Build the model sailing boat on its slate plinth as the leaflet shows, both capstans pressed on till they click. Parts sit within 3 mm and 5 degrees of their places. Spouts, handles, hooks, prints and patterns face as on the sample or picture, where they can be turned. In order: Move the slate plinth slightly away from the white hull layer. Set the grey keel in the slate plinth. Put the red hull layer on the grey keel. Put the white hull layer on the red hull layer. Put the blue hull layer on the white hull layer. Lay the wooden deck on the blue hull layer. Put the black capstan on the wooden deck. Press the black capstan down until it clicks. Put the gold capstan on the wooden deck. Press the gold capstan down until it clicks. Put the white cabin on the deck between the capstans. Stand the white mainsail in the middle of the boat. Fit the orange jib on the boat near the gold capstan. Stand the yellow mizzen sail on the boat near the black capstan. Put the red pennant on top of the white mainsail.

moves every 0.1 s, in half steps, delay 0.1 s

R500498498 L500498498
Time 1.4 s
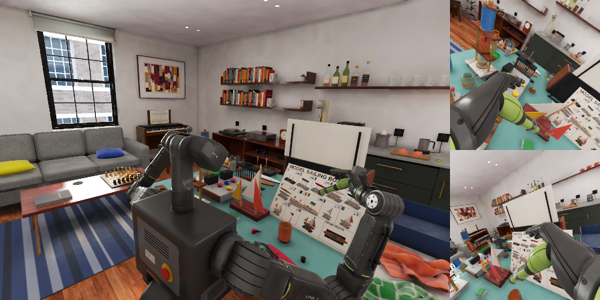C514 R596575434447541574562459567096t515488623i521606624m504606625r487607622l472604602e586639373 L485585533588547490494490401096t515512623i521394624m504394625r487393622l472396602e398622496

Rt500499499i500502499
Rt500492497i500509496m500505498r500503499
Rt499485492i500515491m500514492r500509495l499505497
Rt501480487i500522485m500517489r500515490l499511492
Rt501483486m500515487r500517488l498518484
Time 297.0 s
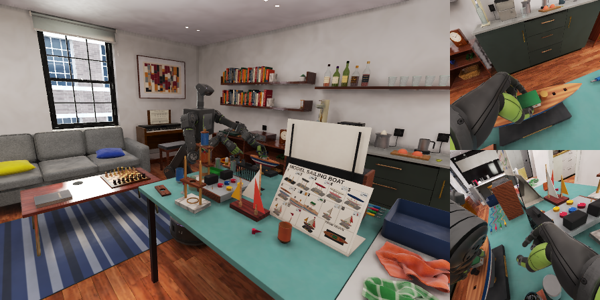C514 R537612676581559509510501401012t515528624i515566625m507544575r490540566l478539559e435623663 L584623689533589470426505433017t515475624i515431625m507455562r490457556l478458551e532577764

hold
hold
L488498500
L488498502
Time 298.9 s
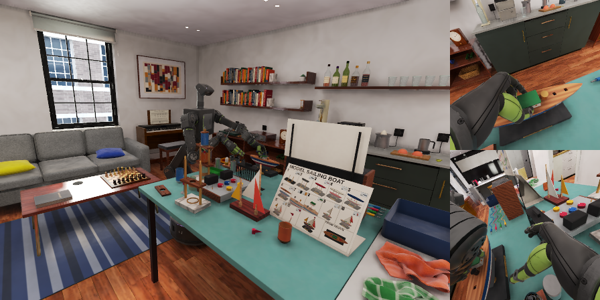C514 R537612676581559509510501401096t515488623i524605624m506604626r490540566l478539559e435623663 L584623689533589470426505433017t515475624i515431625m507455562r490457556l478458551e532577765

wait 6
Lt500492499i501508499
Lt500497500i500503500
Lt500501500i500499500
Lt500503500i500497500
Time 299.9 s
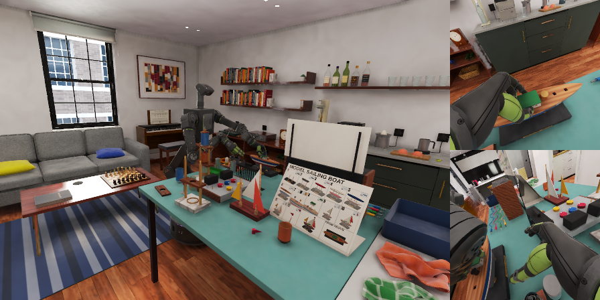C514 R537612676581559509510501401096t515488623i524606624m506606625r490540566l478539559e435623663 L584623689533589470426505433017t515476624i515431625m507455562r490457556l478458551e532577765

Lt500505500i500495500
Lt500507500i500493500m500501505r500500503l500501501
Lm500502507r500502506l501502505
Lm500501509r500501504l500502504
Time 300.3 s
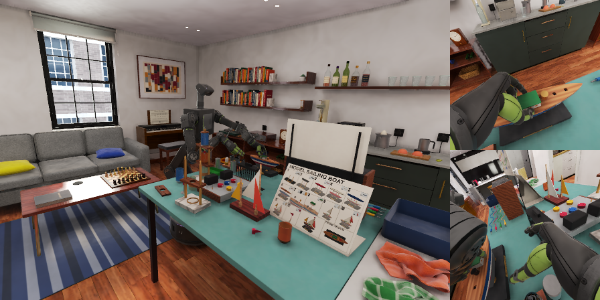C514 R537612676581559509510501401096t515488623i524606624m506606625r490540566l478539559e435623663 L584623689533589470426505433024t515480624i515426626m507455563r490457556l478458551e532577765

Lr500502505l501502506
Lm500499505r500501504l500501504
Lr500502503l501500504
Lr500501503l500500502
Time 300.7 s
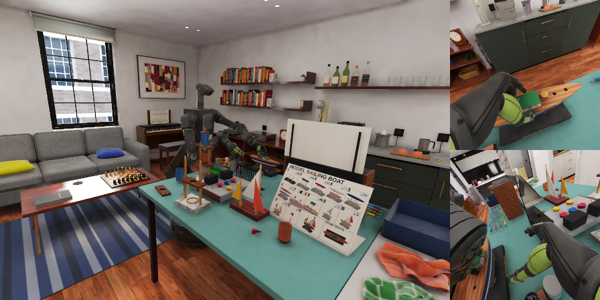C514 R537612676581559509510501401096t515488623i524606624m506606625r490540566l478539559e435623663 L584623689533589470426505433029t515484624i515423625m507457572r490459563l479461557e532577765

hold
L488490500l500500501
L488478500
L486458502500502500500
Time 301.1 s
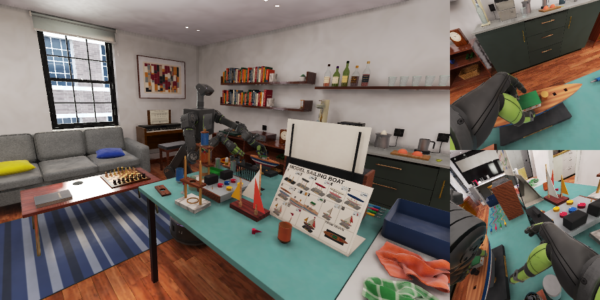C514 R537612676581559509510501401096t515488623i524606624m506606625r490540566l478539559e435623663 L583622689533589470426505433029t515484624i515423625m507456574r490460566l479461559e532577765

L485442508
L488428516498504500500
L493418521494510499500e515466516
L503416530490516498500e521464533
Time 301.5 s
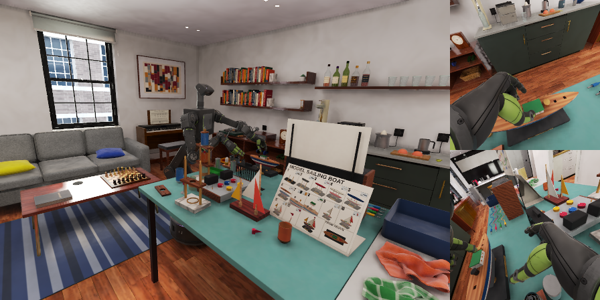C514 R536612676581559509510501401096t515488623i524606624m506606625r490540566l478539559e435623663 L583608691533589468425504434029t515484624i515423625m507456574r490460566l479461560e535573767

L514414536485520496500e524466547
L520416539485522494500
L520416539485522494500
L516422536485520496500
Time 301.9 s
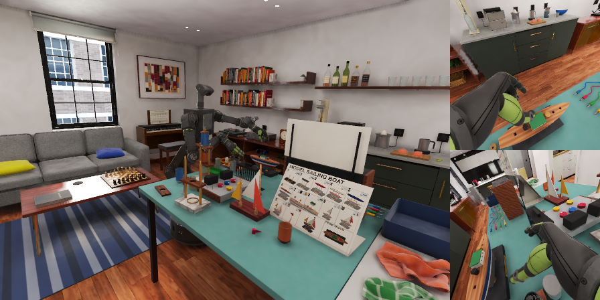C514 R537612676581559509510501401096t515488623i524606624m506606625r490540566l478539559e435623663 L586589698531584454416501446029t515484624i515423625m507456574r490460566l479461560e541565781

L513434528487516496500
L509454519491512497500
L504470514494508499500
L499486506
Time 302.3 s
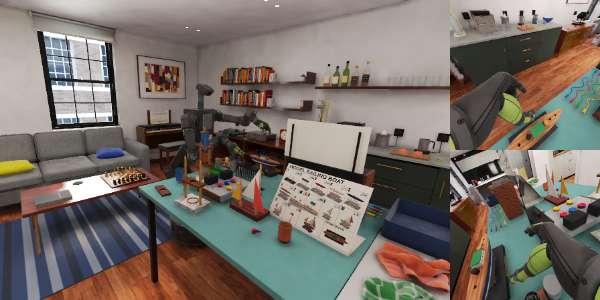C514 R537612676581559509510501401096t515488623i524606624m506606625r490540566l478539559e435623663 L590576703527579445411499455029t515484624i515423625m507456574r490460566l479461560e543562793

hold
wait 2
R496502503
L494502501
L492504501
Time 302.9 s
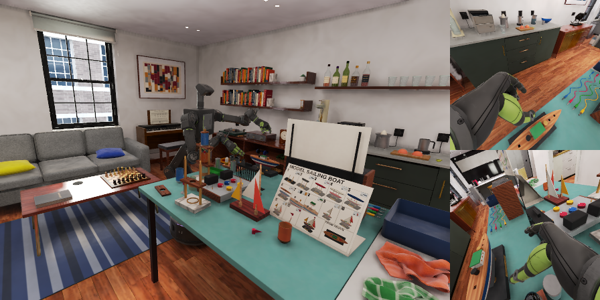C514 R537612676581559509510501401096t515488623i524606624m506606625r490540566l478539559e435623663 L590575704527578444410499456029t515484624i515423625m507456574r490460566l479461560e543561794

L492504503
hold
hold
hold
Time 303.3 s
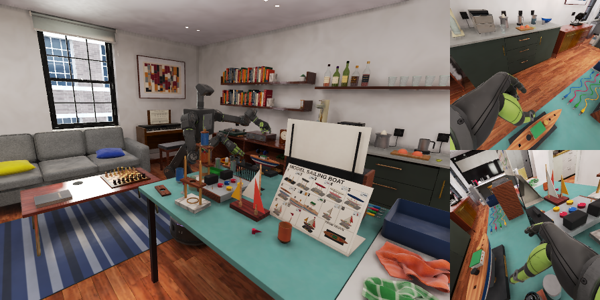C514 R537612676581559509510501401096t515488623i524606624m506606625r490540566l478539559e435623663 L590576704527578444410499456029t515484624i515423625m507456574r490460566l479461560e543562795

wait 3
B497500504
B491500514
B481499528
B472499542
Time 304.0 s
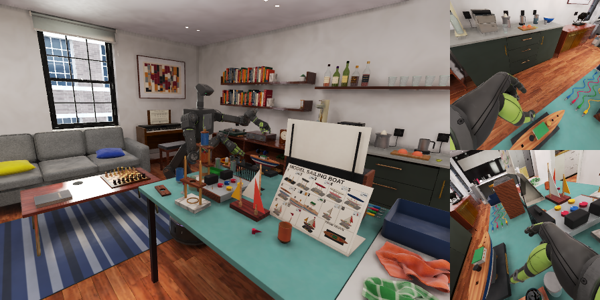C514 R537613679580559511513502401096t515488623i524606624m506606625r490540566l478539559e435623664 L589576709528579445412499453029t515484624i515423625m507456574r490460566l479461560e541562797

B464498553
L490496504 B458497563
B454497569
B452496573
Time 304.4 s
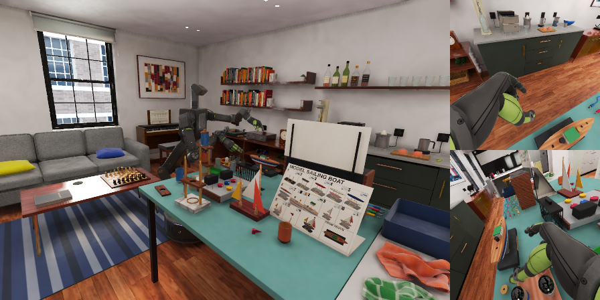C514 R531612704577559525529501404096t515488623i524606624m506606625r490540566l478539559e434623670 L578575742537578450421499439029t515484624i515423625m507456574r490460566l479461560e519562818

B451496575
Le505498479 B448497577
B453498570
B461498560
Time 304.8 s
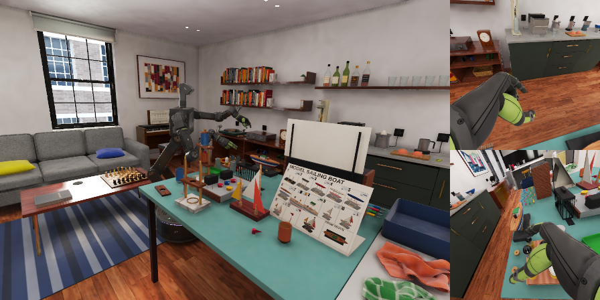C514 R518612732570558541550501413096t515488623i524606624m506606625r490540566l478539559e434623681 L555574779548578460436500423029t515484624i515423625m507456574r490460566l479461560e481562843

L506508501 B468498551
B476498538
B484498525
B492498512
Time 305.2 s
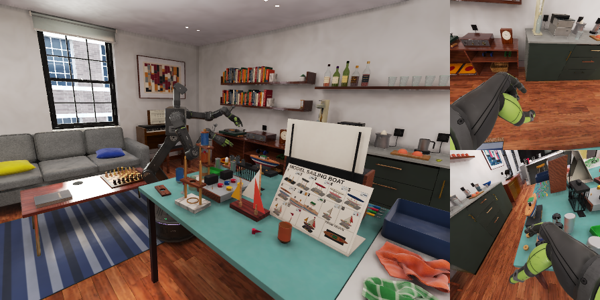C514 R508612750564558550561501421096t515488623i524606624m506606625r490540566l478539559e431623688 L538575802552578467447499415029t515484624i515423625m507456574r490460566l479461560e452562855

B497498503
B497497499
B492494500
B487491501
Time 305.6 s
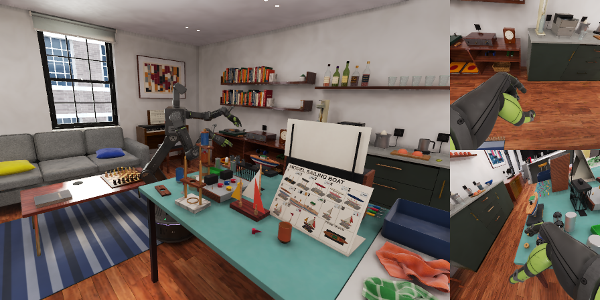C514 R508613751563559551562501422096t515488623i524606624m506606625r490540566l478539559e431623688 L537576803552579467449499414029t515484624i515423625m507456574r490460566l479461560e447562856

B483488502
B480486502
B475483503
B472480503
